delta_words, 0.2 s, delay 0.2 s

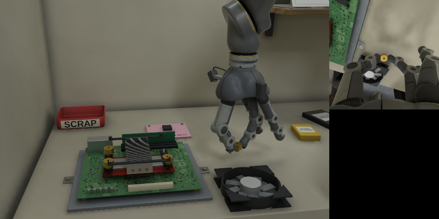R 168 336 717, 1 100 1, 85 -1 53, 17, tips 0 -21 175, 30 98 175, 0 19 178, -30 107 171. Base. Camera 398, 0 34 94, 100 0 0

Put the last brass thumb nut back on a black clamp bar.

R left 29 up 52 near 1 ccw 7 close 15t500506498i500496501m500489496r500496502 B500500500
